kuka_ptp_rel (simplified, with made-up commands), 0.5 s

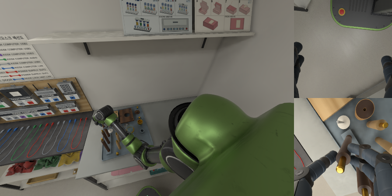R joints -5 19 103 14 -77 154, 645 -150 942, 16 -4 -99, -85 -52 -12, 16, tips 0 -17 146, 12 16 147, -12 16 147. L joints -1 -55 130 0 -108 1, 74 221 742, 12 0 -99, -99 0 -12, 126, tips 0 75 145, 12 -74 147, -12 -74 147. Torso joints 601. Base. Head -47 41. Camera 89 -61 1616, 52 -55 -65, -73 -68 0

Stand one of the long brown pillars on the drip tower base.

R: PTP_REL {A1 0.04, A2 0.33, A3 0.41, A4 -0.01, A5 -0.72, A6 0.15}
R: GRIP(0.0)
R: SET_thumb({thumb_x 0.0, thumb_y 12.9, thumb_z -5.9})
R: SET_index({index_x 0.0, index_y -10.3, index_z -4.7})
R: SET_middle({middle_x 0.0, middle_y -10.9, middle_z -4.6})
